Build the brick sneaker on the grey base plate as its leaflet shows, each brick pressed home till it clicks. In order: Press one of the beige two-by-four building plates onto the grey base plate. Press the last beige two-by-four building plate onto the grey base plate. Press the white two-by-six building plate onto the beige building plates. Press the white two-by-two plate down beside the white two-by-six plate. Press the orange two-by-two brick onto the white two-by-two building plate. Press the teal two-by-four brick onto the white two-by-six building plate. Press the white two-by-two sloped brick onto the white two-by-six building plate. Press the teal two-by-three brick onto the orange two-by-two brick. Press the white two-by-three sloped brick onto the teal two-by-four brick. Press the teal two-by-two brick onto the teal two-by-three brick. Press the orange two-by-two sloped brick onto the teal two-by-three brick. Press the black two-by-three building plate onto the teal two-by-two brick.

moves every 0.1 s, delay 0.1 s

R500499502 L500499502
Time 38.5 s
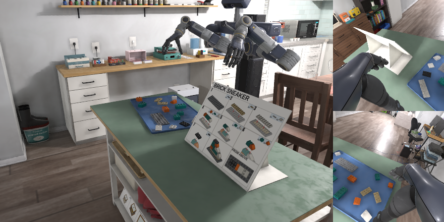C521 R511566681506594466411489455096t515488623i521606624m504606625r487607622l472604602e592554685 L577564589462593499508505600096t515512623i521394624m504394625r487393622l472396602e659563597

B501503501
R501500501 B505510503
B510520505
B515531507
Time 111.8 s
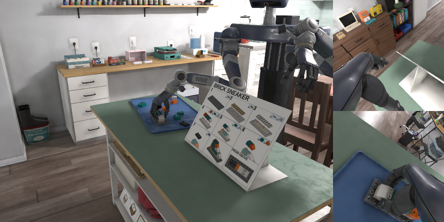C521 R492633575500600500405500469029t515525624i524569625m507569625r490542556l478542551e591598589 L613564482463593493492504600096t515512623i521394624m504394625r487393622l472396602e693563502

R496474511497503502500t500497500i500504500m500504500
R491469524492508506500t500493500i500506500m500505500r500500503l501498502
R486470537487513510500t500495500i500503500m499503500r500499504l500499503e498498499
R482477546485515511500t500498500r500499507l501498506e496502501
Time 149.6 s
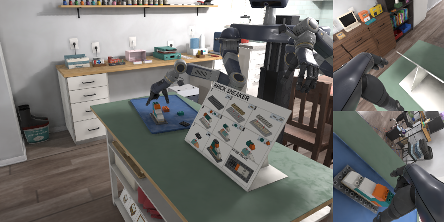C521 R487620591491596527404499471072t515488623i516606624m506543575r490540566l478539559e590591585 L613564482463593493492505600096t515512623i521394624m504394625r487393622l472396602e693563502

R517487491494494504500t500515498i499488501
R529489483490490505500t500512493i500487496
R539496478487486504500t501512486i501489491
R542503477488484501500t501510486i501487483e536511512
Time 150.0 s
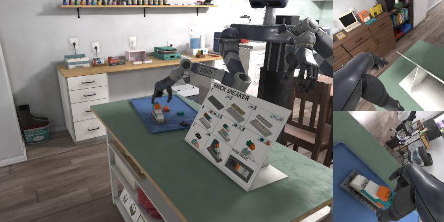C521 R494616586484597517408491463046t515506622i515591625m506543574r490540566l478539559e598592586 L613564482463593493492505600096t515512623i521394624m504394625r487393622l472396602e693563502

R540509477490484497500t501511489i501489486e529508511
R537517476494485492500t501506495i501491492e520504507
R535524477498485489500t501508497i500500502e513502505
R529531480501487489500t501512497i501494499m500500498r500500498l501500499e508503505
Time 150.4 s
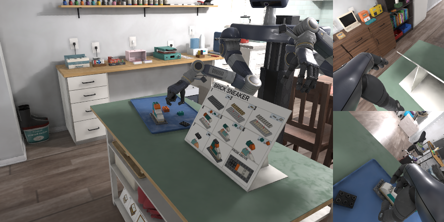C521 R512620575485599499418487444025t516519607i516575608m506543574r490540566l478539559e612596591 L613564482463593493492505600096t515512623i521394624m504394625r487393622l472396602e693563502

R522536485502490490500t500501499i501496498m499500500r499500500l501500500
R514533492502495493500t500505499i502488494m500500498r500500498l500500499
R506524497501498497500t500494501i500502500m500500501r500500501l500500501
R502512500
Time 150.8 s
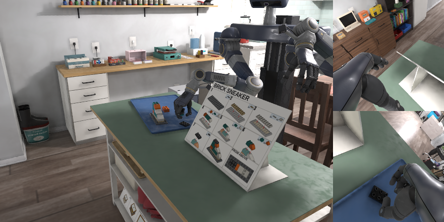C521 R522634567499600500427500432016t517525605i517569606m506543573r490540565l479539559e615599593 L613564482463593493492505600096t515512623i521394624m504394625r487393622l472396602e693563502

R501504501i499506502
R500500501
hold
R500500502
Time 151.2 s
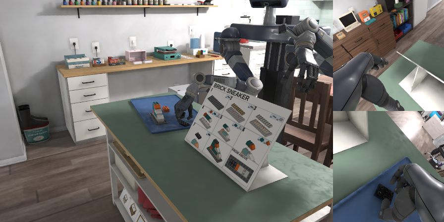C521 R523638567500600500427500432022t517521606i517573607m506543574r490540566l479539559e615600595 L613564482463593493492505600096t515512623i521394624m504394625r487393622l472396602e693563502

R500504502
R499509502
R500510501
R500508501
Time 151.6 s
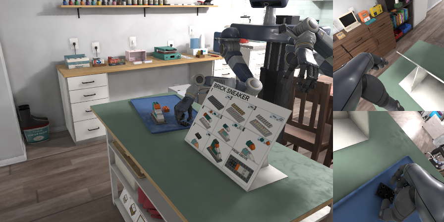C521 R523640567500600500427500432022t517521606i517573607m506543574r490540566l479539559e615601596 L613564482463593493492505600096t515512623i521394624m504394625r487393622l472396602e693563502

hold
hold
hold
Rt500508500i501492500
Rt500512500i501488500
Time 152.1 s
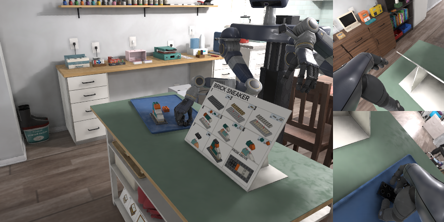C521 R523642567500600500427500432022t517521606i517572607m506543574r490540566l479539559e615602596 L613564482463593493492505600096t515512623i521394624m504394625r487393622l472396602e693563502

Ri501489500
Rt500503500i500499499
Rt500502497i501495496m500500499r500500499l500500499
Rt501505496i502492495m500500497r500500497l500500497
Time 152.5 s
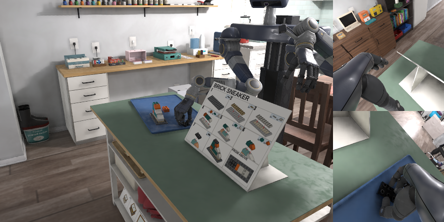C521 R523642567500600500427500432015t517526608i517568609m506543574r490540566l479539559e615602596 L613564482463593493492505600096t515512623i521394624m504394625r487393622l472396602e693563502

R499494502t501507497i502490496l501500497e499495495
R498481504499501500500t501509496i502489496m500500497r500500497e497490491
R492468509497503502500m500500497r500500497l501501498e494490490
R483460517494506505500m500500497l501500498e491491490
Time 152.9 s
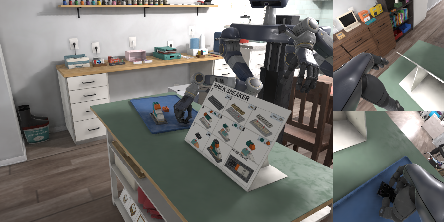C521 R522636568500600499426499433015t518525607i518567608m506543570r490540562l479539556e615600594 L613564482463593493492505600096t515512623i521394624m504394625r487393622l472396602e693563502

R474461524492510507500m500500497r500500497l500500498e486492490
R466467529493513507500m500500497l500500498e480494490
R461475532495514505500t500509496m500500497r500501497l500500498e473492488
R459481533498515502500e466488487
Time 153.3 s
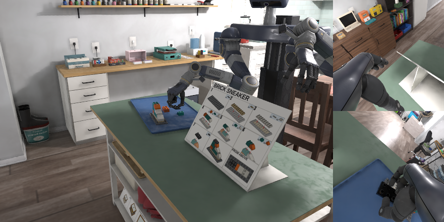C521 R509621578489599490417485446015t518525607i518567608m506543566r490540559l479540554e608596590 L613564482463593493492505600096t515512623i521394624m504394625r487393622l472396602e693563502

R457489534502515497500m500501498r500501498l500501498e458484486
R456496533505516492500e449479488
R462502529506514491500e454482494
R475508520504509493500m500501499r499501499l500501499
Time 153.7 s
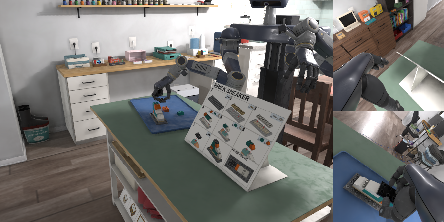C521 R490617593494600496406494467016t518525607i518567608m506544564r490541557l479541551e589589584 L613564482463593493492505600096t515512623i521394624m504394625r487393622l472396602e693563502

R488509511502505496500
R496505505
R500501502501500500500m500500499r500502499
hold
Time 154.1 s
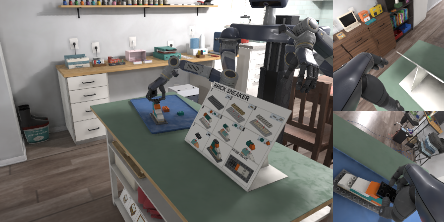C521 R485620597500600499404500473016t518525607i518567608m506545563r490542556l478541551e580587584 L613564482463593493492505600096t515512623i521394624m504394625r487393622l472396602e693563503

hold
hold
R499502501496499500500
R498503501493498499500
R499502502
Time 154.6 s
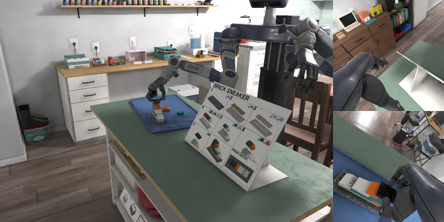C521 R485620597500600498404499472016t518525607i518567608m506545562r490543556l478542551e580587585 L613564482463593493492505600096t515512623i521394624m504394625r487393622l472396602e693563502

R500501502
hold
R500500501
R500500501499500500500
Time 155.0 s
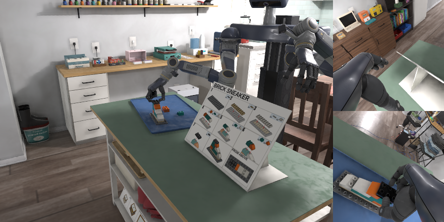C521 R485621597501600494404499471016t518525607i518567608m506545562r490543556l478542551e579587585 L613564482463593493492505600096t515512623i521394624m504394625r487393622l472396602e693563502

hold
hold
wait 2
R500501502
R500503502
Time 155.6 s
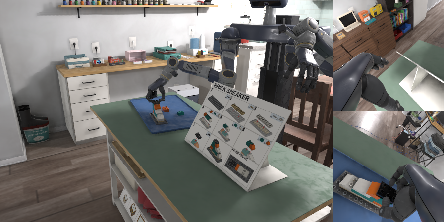C521 R485621597501600493404499471016t518525607i518567608m506545562r490543556l478542551e578587585 L613564482463593493492505600096t515512623i521394624m504394625r487393622l472396602e693563502

R501505501
R501506501
R502509501500500499500
R502512501
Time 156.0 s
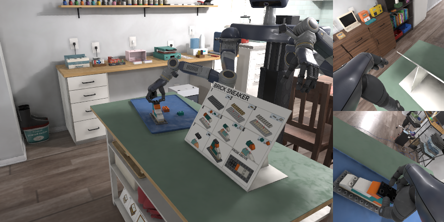C521 R485622597500600493404498471016t518525606i518567608m506545562r490543556l478542551e579587585 L613564482463593493492505600096t515512623i521394624m504394625r487393622l472396602e693563502

R502514502
R502512502
hold
hold
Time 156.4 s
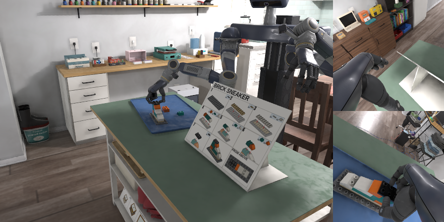C521 R485624597500600493404498471016t518526605i518568607m506545562r490543556l478542551e579589586 L613564482463593493492505600096t515512623i521394624m504394625r487393622l472396602e693563502

hold
R501504501t500504499i501494499
R500501501t500500499i500499500
R500499501t500498500i500501500
R500495501t500497500i500503500
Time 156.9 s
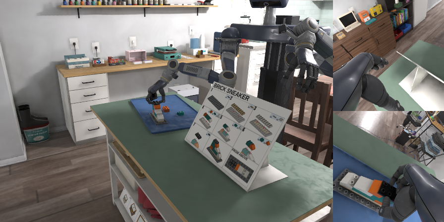C521 R485624597501600493404499471017t518525605i518568607m506545562r490543556l478542551e579589586 L613564482463593493492505600096t515512623i521394624m504394625r487393622l472396602e693563502

R502484502500500501500t499496500i499504500e499491496
R507472504500500502500t499493501i499508500m500499503r500499502l500499501e501487494
R519463510499500505500t498492502i498508501m500499506r500496504l501498505e512490493
R531460517497500509500r500499505l500499504e524496494
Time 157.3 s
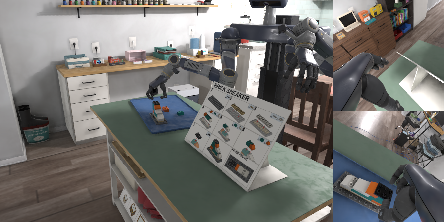C521 R487615598499600493404497471026t517519606i517575607m506544564r490543557l478541551e579585584 L613564482463593493492505600096t515512623i521394624m504394625r487393622l472396602e693563502

R542468521496500513500i499503501m500500506r500499503l500499503e537507499
R548479524496500514500t500499501m500500506r500501504l500499504e545517505
R541489521496500513500l501499504e542519509
R528496515497500510500m500500503r500501503l501500504
